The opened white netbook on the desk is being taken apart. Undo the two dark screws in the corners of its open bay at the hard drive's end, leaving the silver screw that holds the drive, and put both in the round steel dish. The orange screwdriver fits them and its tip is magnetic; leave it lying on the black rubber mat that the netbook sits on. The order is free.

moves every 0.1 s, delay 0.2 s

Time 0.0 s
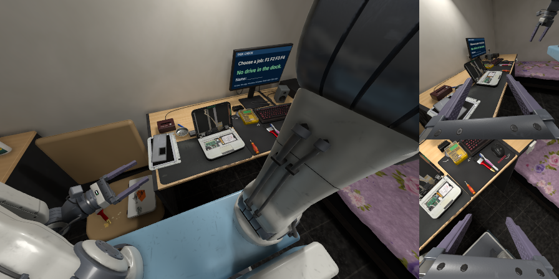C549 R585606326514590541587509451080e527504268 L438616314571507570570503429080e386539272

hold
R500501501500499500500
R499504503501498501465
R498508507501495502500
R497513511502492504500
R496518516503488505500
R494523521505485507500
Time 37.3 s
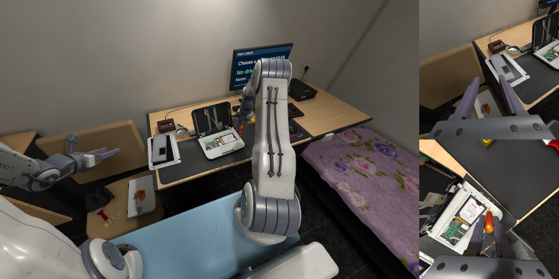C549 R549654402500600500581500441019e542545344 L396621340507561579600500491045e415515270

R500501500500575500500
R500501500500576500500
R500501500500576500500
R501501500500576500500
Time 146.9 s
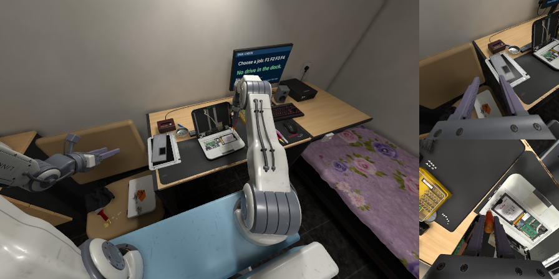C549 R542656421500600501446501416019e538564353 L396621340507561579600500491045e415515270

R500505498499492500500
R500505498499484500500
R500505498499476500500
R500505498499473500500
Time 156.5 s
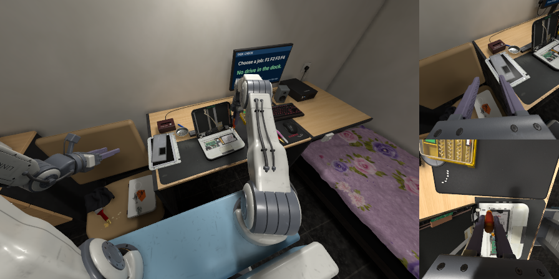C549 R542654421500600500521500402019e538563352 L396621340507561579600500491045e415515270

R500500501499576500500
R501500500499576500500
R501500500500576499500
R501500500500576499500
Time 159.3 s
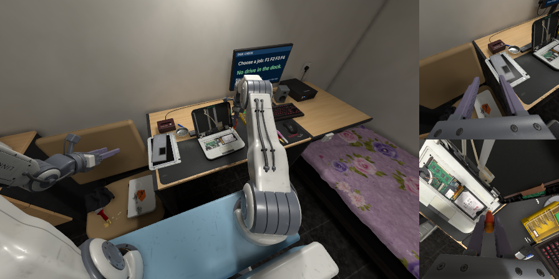C549 R543656420500600501546499589019e539563352 L396621340507561579600500491045e415515270

R499504499499427500500
R499504499499424500500
R499504499499423500500
R499504499499422500500
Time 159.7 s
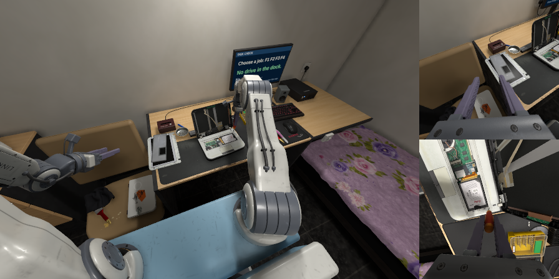C549 R543655420500600501484499599019e538563352 L396621340507561579600500491045e415515270

R499504499499422500500
R499504498499422500500
R499505498499422500500
R499504498499423500500
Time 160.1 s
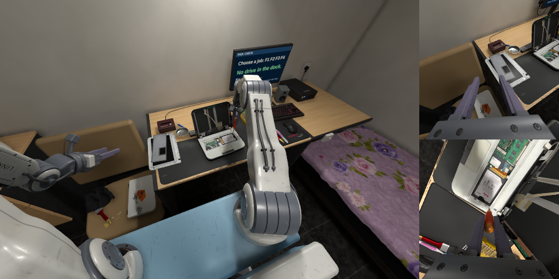C549 R543655421501600501417500556019e538564353 L396621340507561579600500491045e415515270

R500504498499423500500
R500504498499423500500
R500504498499422500500
R500504498499422500500
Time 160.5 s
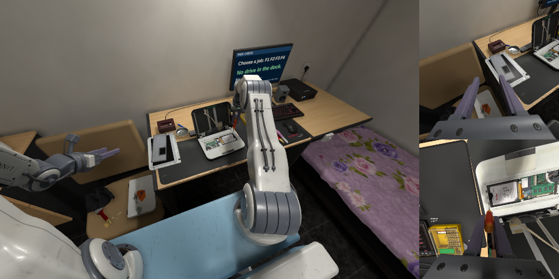C549 R542655421500600501405500469019e538563352 L396621340507561579600500491045e415515270

R499504498499422500500
R500505498499422499500
R500505498499422499500
R500504498499422499500
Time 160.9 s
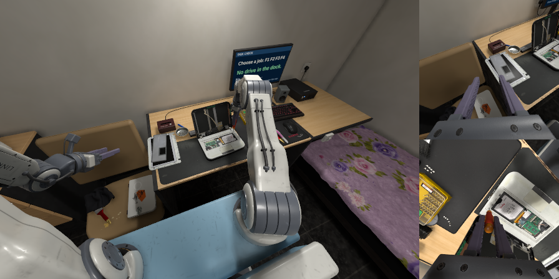C549 R542655421500600501449501414019e539563352 L396621340507561579600500491045e415515270

R500504498499423500500
R500504498499423500500
R500504498500423500500
R500504498500422500500
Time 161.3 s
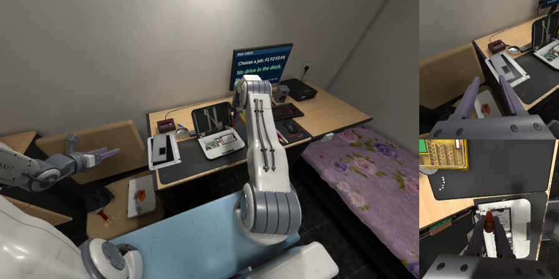C549 R542655420500600500527500404019e538564352 L396621340507561579600500491045e415515270

R501504498500426500500
R501499500499445500500
R501495501499471500500
R500494501500507500500
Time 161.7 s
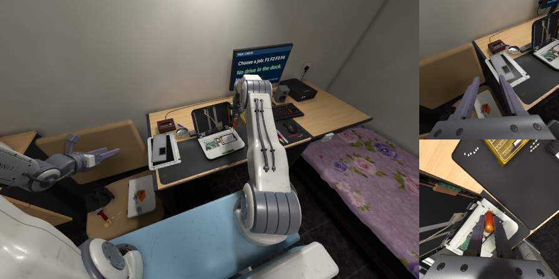C549 R542655420500600501588500452019e538563352 L396621340507561579600500491045e415515270

R500494501500539500500
R500497501500561500500
R500500501500571500500
R500501501500574500500
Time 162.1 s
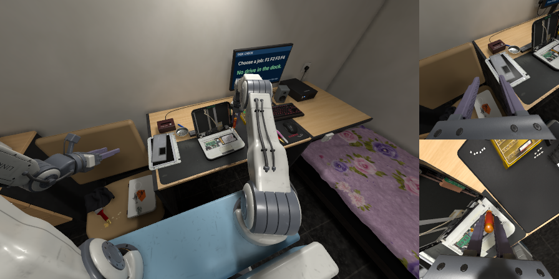C549 R542654420500600500584500446019e538563352 L396621340507561579600500491045e415515270

R500501500500575500500
R500501500500576500500
R500501500500576500500
R500501500500576500500
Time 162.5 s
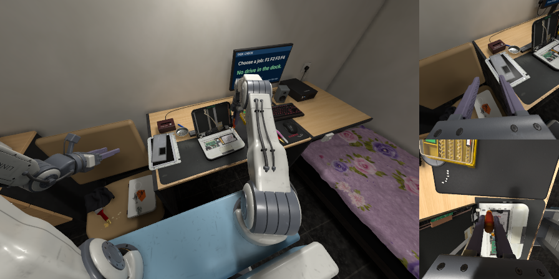C549 R542654421500600500522500402019e538563352 L396621340507561579600500491045e415515270

R500500500500576500500
R500500500500576500500
R500500500500576500500
R501500500499576500500
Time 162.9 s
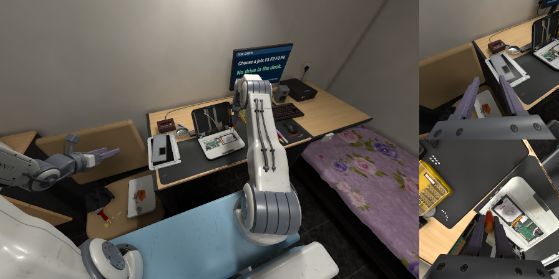C549 R542655421500600500444500417019e538563352 L396621340507561579600500491045e415515270

R501500500499577500500
R501500500500577500500
R501499500500577500500
R500499500500576500500
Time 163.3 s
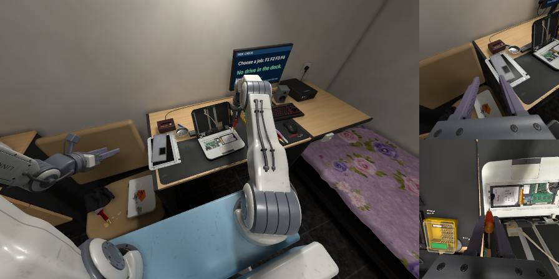C549 R542655421500600500401500484019e538564353 L396621340507561579600500491045e415515270

R500499500500576500500
R500500500500576500500
R500500500500576500500
R500500500500576500500
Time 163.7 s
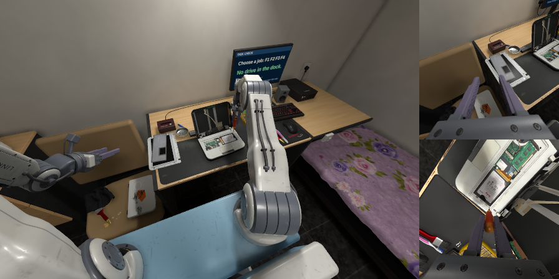C549 R543654421500600500421500561019e539564352 L396621340507561579600500491045e415515270

R500501499500576500500
R500501499500576500500
R500502499500573499500
R500504499500554500500
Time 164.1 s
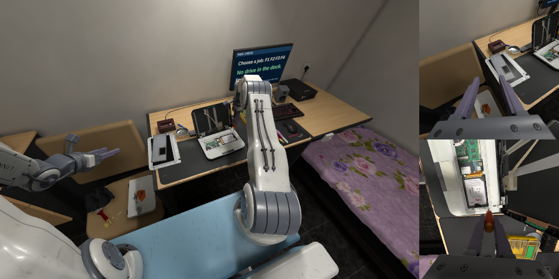C549 R543655420500600500489500599019e539564352 L396621340507561579600500491045e415515270

R500506498500532500500
R500506498
hold
hold
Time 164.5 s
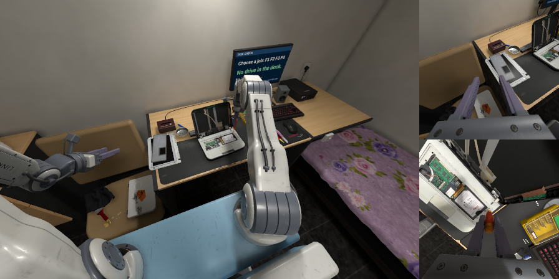C549 R543655420500600500544500590019e539564353 L396621340507561579600500491045e415515270

hold
hold
R500505498499477500500
R500505498499454500500
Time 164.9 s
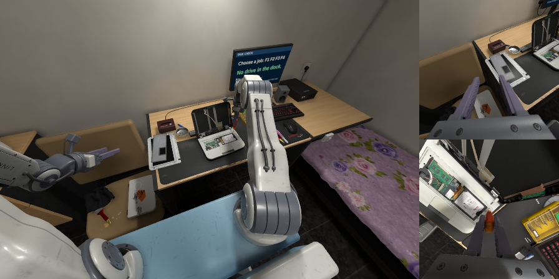C549 R543655420500600501546500589019e539563352 L396621340507561579600500491045e415515270

R500504498499435499500
R500504499499427499500
R500504499499424500500
R500505499499423500500
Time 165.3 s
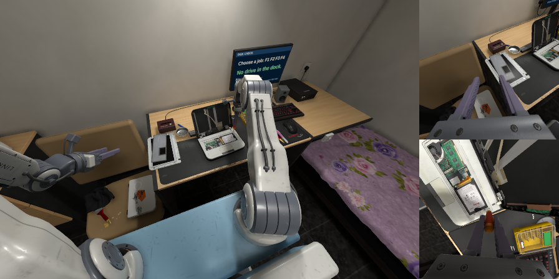C549 R543655420500600501504499600019e539563352 L396621340507561579600500491045e415515270

R500505499499422500500
R500504499499422500500
R500504499499422500500
R499504498500422500500
